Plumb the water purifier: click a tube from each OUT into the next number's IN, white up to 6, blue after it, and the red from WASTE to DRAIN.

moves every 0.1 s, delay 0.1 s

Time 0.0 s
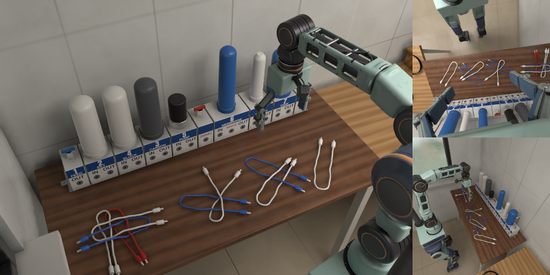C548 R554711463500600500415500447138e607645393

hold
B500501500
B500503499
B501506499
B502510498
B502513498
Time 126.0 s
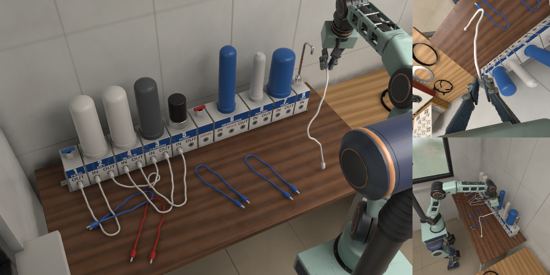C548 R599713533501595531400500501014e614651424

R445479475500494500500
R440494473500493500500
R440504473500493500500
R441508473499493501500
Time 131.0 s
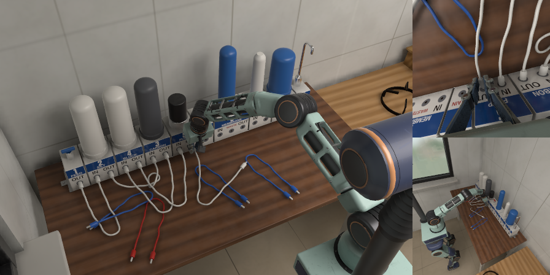C548 R489813524488595528409500459014e563704463

R496497510502500501500
R495497511
R494496513503500502500
R494496513503500502500
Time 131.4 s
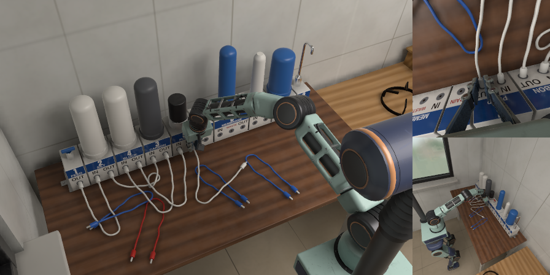C548 R488812525488595528409501459014e562706463

R494496513
hold
R497495506
R499496502502500502500
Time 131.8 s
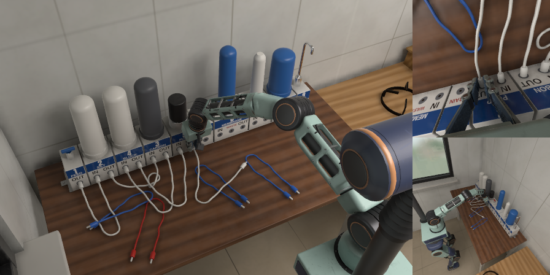C548 R488813526488595528409501459014e562706463

R501497499501500501500
R502498497500500500500
hold
hold
R501499499
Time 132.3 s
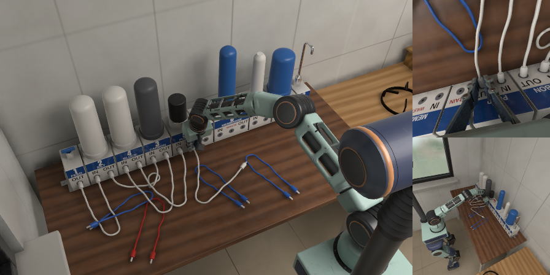C548 R488813526487595529409500459014e563705463

R500499501500500500522
hold
hold
hold
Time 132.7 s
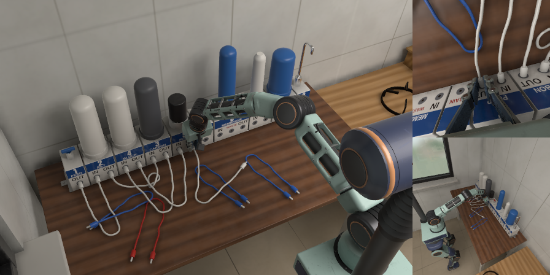C548 R488813526487595528409500459014e562705463

hold
hold
R499501500
hold
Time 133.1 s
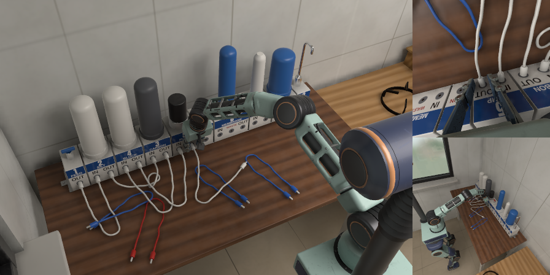C548 R488813526487595529409500459037e562706463

R500499499
R503490496
R507479492500501500500
R517471487500506500500
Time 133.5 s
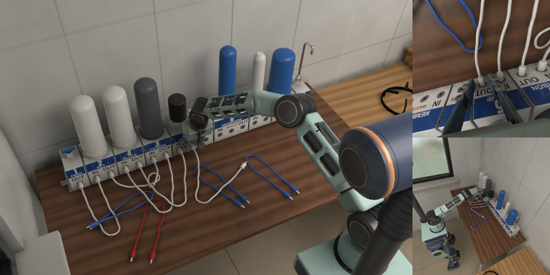C548 R489808525487595529409500459037e564701462

R528468485500512500500
R537475485499521500500
R541486485499528499500e509471483
R544494485499532499500
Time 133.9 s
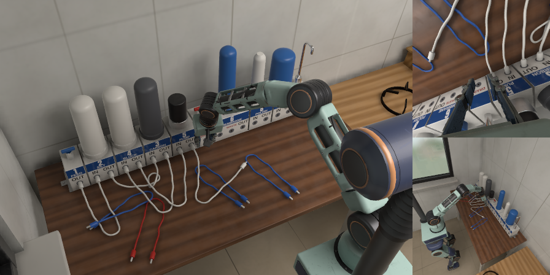C548 R504797518495595531401499487037e569684455

R546499486499532499500
R546502487499532500500
R544505488499531500500
R540508489499529499500
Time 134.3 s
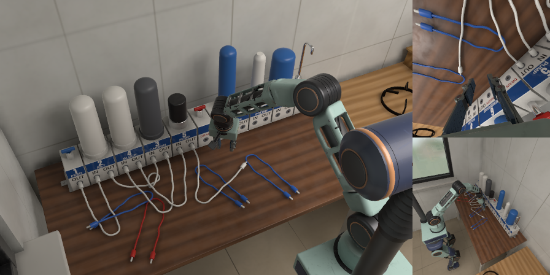C548 R523798512510595529406499534037e571676449

R534512490500524499500
R526517492500516499500
R518518494499509499500
R510515497
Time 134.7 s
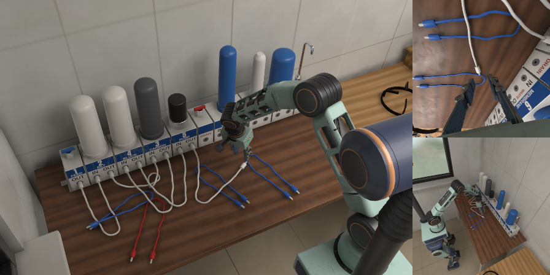C548 R536804508518595525419500558037e570676448

R503511499
R501506500
hold
R500500500
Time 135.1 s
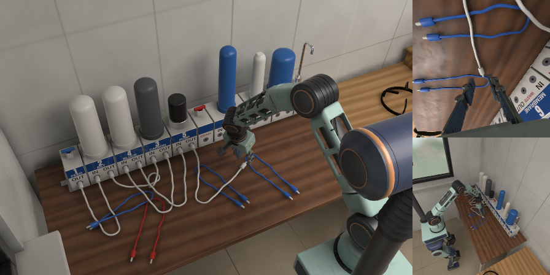C548 R536808508518595525419501558037e569678449

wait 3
R499507500499500501492
R497514500498499502500
R497519501497498503500
R498520501497498503500e504513515
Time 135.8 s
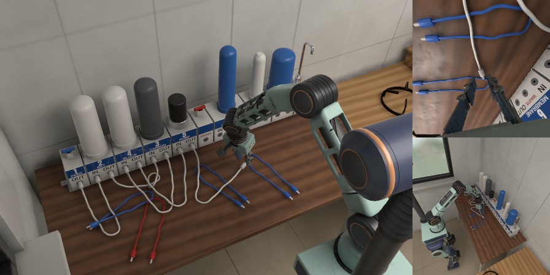C548 R536812508516596523418500558029e569681452

R499518500
R499515500499500501500
R499511499
R500507500
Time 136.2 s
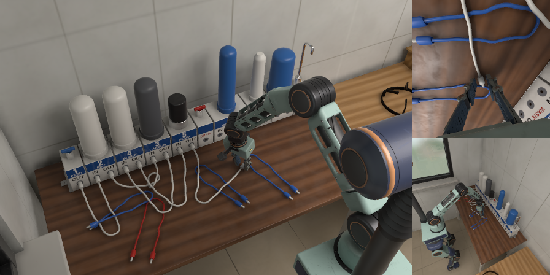C548 R535819508514597520418500557029e569685455

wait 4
R499501500
hold
hold
R499501500500500500471
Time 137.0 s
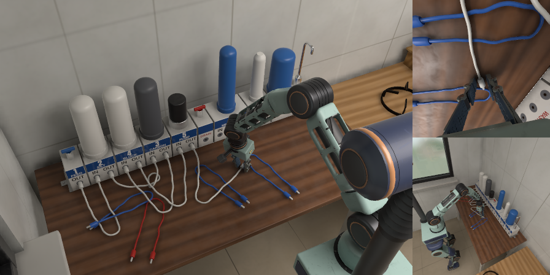C548 R535820508514597521418500557029e568685455

hold
hold
hold
hold
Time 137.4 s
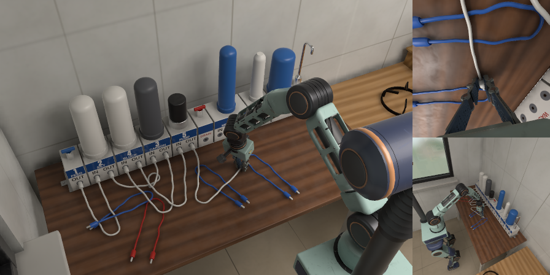C548 R535820508514597520418500557015e568685455

hold
hold
hold
R500489500
R500477500500498500500
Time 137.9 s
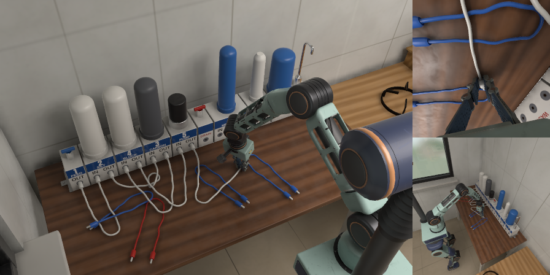C548 R535820508514597520418500557014e569684455

R499468502500492500500
R497467505500485499500
R494472508501479499500
R493478510501476499500
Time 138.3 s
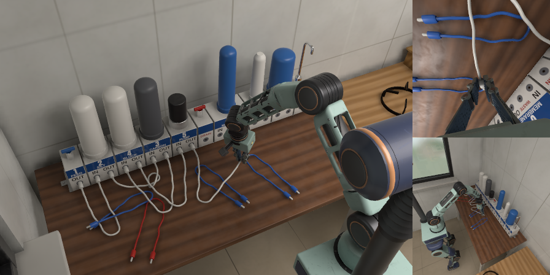C548 R534806509511597523409500542014e575677451

R491482513502474499500
R489486516502474500500e517499507
R487492518501474500500
R487499519501474500500
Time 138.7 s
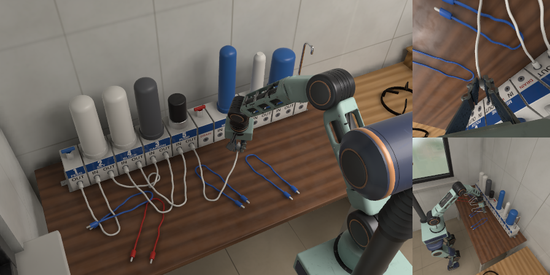C548 R530799515502596528400500505014e582676454

R487507518502474500500
R489512517502476501500
R489518518501480501500
R489523520500487501500
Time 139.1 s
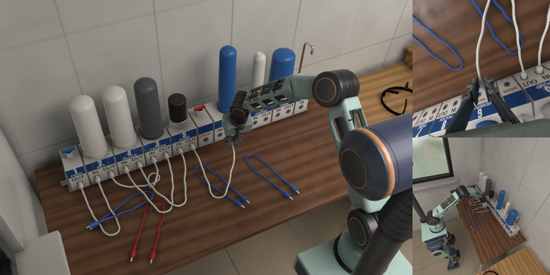C548 R524803523491595528405500468014e586683462

R490524520501493500500
R491520517
R493513512
R496507509
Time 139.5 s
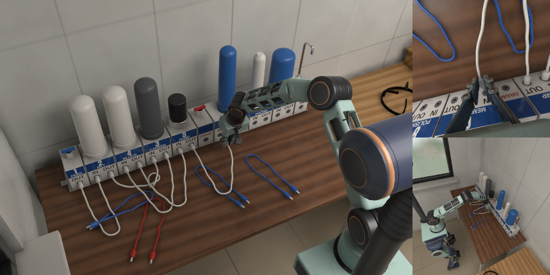C548 R520812531488595528409500459014e583694467

R499502505
hold
hold
hold
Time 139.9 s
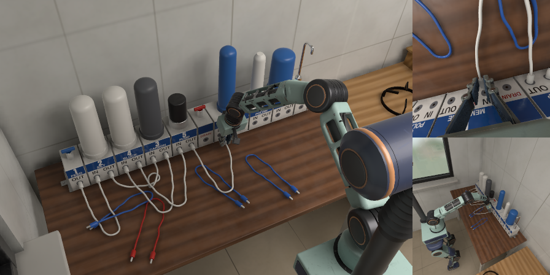C548 R520813533488595528409500459014e583695468

hold
R498499502
R497499504
R497499504
R498499504
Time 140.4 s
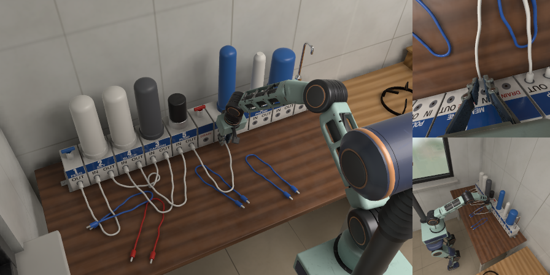C548 R519813534488595528409500459014e582696468

R498498504
R498499503
R498500504
R498500505
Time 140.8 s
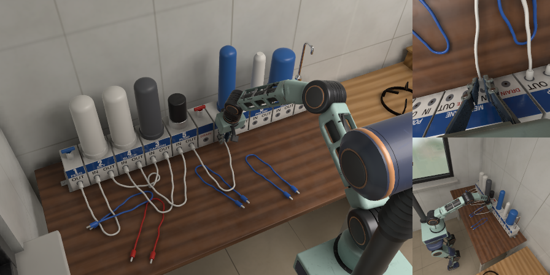C548 R518813536488595528409501459014e582697469

hold
hold
hold
R497499505
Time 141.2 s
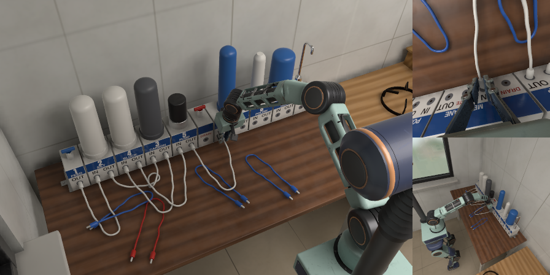C548 R518813537488595528409500459014e582698469

R496498508501500501500
R495498509
R495497511503500502500
R494496513
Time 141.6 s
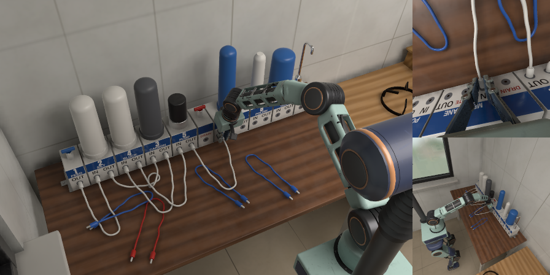C548 R517813538488595527409500459014e582700470

R494496513504500502500e501503502
R493496513504500502500
R494496512
R496496508503500502500
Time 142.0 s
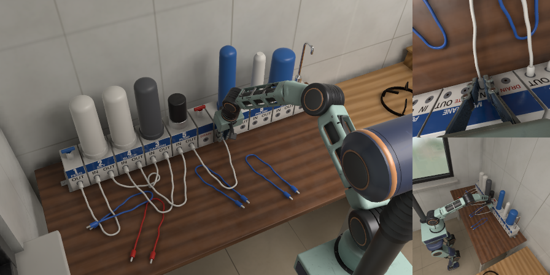C548 R517813539488595528409501459014e582701470

R498497504502500502500
R499498501501500501500
R500498499
hold
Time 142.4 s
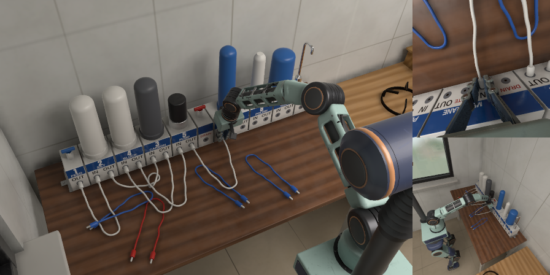C548 R517813539488595528409500459014e582699470

hold
R499499501500500500500
R499499502499500500522
hold
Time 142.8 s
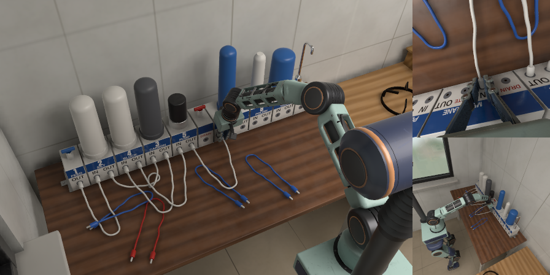C548 R517813539488595528409501459014e582700470

R499500502
hold
hold
hold
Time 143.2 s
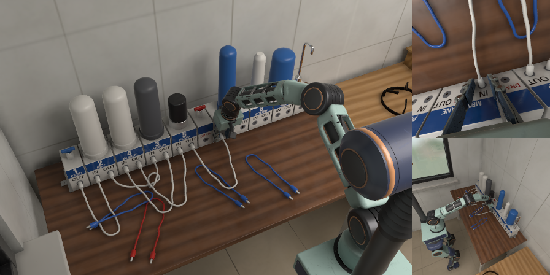C548 R516813539488595527409500459036e582701471

R501498499
R503490494501500500500
R507479489501499500500
R515471481500492500500
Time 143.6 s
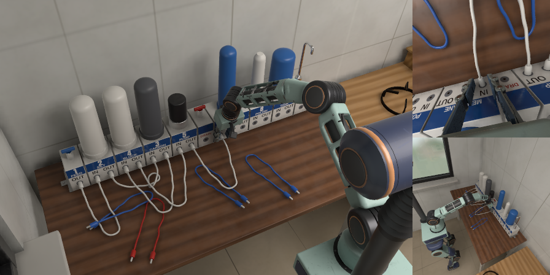C548 R518808537488595528409501458037e584695468

R521470476500485500500
R523476477500476500500
R520485481499469500500
R518491484499467499500e548503507
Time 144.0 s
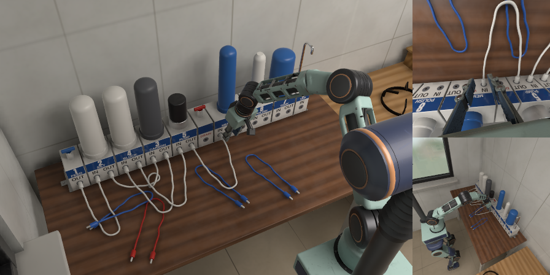C548 R527797527478595523428501430036e601684465

R518494484499467499500
R518496484499467500500
R517497484499467500500
R517498484499466500500
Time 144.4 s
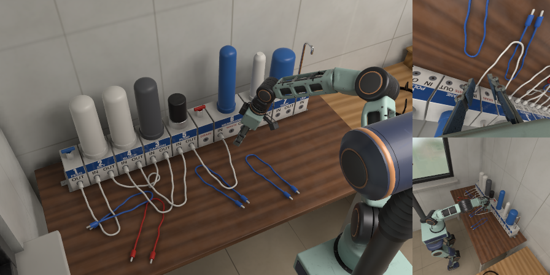C548 R535795520471595510470501404037e619688468

R517499483499466500500
R517500484499467500500
R517500483500466499500e521521505
R517500484500466499500
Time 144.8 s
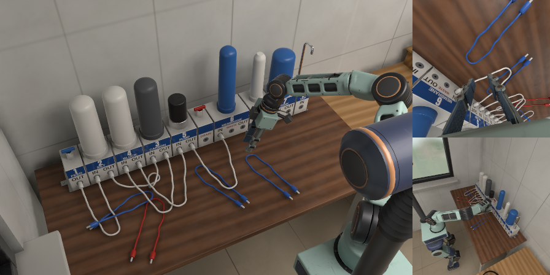C548 R542794512470595494521501402037e630696469

R517500483499466500500
R516500483499467500500
R516501483500467500500
R515501483500467499500
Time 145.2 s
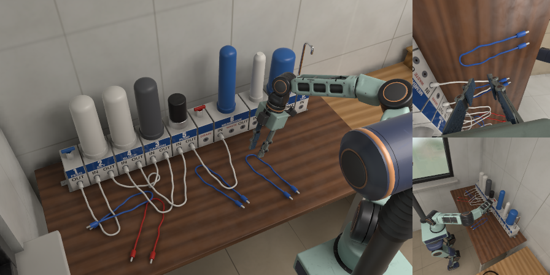C548 R549794505476595480566500425037e635702471

R516501483500466499500e501510504
R515501483499466500500e501510504
R516502483499467500500e500508503
R515502482500467499500e499505502
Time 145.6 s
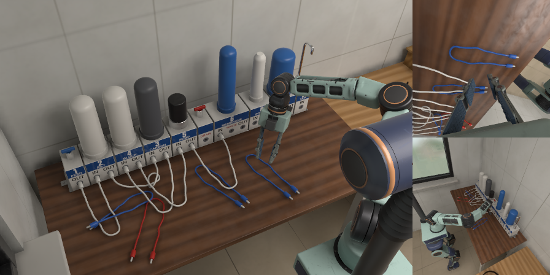C548 R556795497489595471594500467037e635706472

R515502482500467499500
R515503482500466500500
R515505483500467500500
R515506483500468499500e499503501
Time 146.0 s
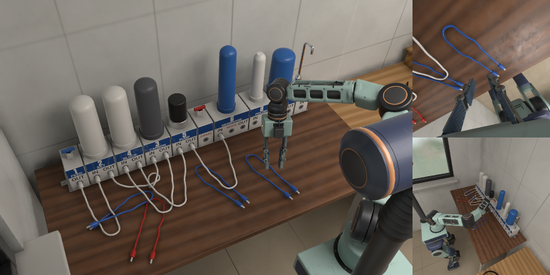C548 R563796489505595470599500517036e635707472

R515507482499467499500e500504501
R515510482499471500500e501504501
R515513482500474500500e505504500
R515516483500481500500
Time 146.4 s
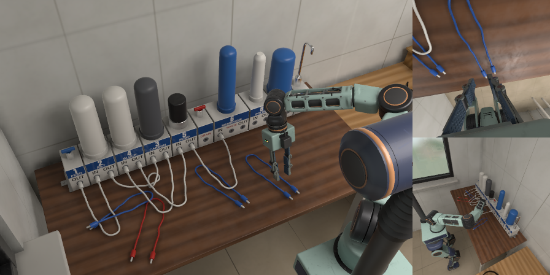C548 R569801481518595475581500559036e637708472

R513517485500489500500
R509515490500495500500
R504511495
R501506499
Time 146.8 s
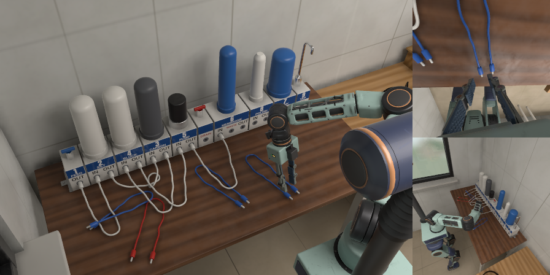C548 R573807476521595478574500567036e639710472

hold
hold
R499508500500500500495
R498516501500501500500
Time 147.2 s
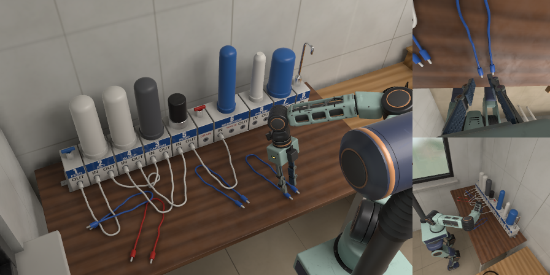C548 R573809477520595478574500567035e639711473

R498519501
R498520500500501500500
R499518500e497513504
R500515500e499513503
